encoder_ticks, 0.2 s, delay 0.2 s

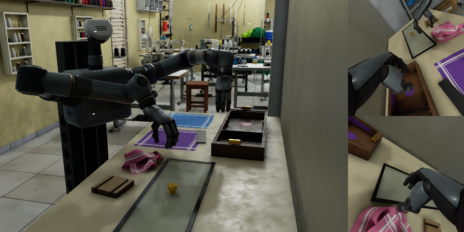R joints 96 64 -88 127 61 -66 83, 547 -35 101, 1 -1 -100, 98 18 1, 54, tips 17 11 123, 27 82 125, 6 82 124, -16 82 121. L joints 77 99 -62 112 121 -60 -20, 545 287 170, 0 0 -100, -63 77 0, 30, tips 17 -24 124, 26 -70 124, 6 -70 124, -15 -71 121. Torso joints 497. Base. Camera 1394 -800 501, -70 67 -26, 69 72 -1
3137,2775,1041,3491,2740,1293,2989,54,17,11,123,27,82,125,6,82,124,-16,82,121,2920,3174,1342,3326,3422,1362,1816,30,17,-24,124,26,-70,124,6,-70,124,-15,-71,121,497,0,0,2048

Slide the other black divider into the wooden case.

3137,2773,1041,3490,2739,1293,2991,54,17,11,123,27,82,125,6,83,124,-16,83,121,2920,3175,1342,3327,3421,1363,1817,30,16,-24,124,26,-70,125,6,-69,124,-15,-71,121,497,0,0,2205
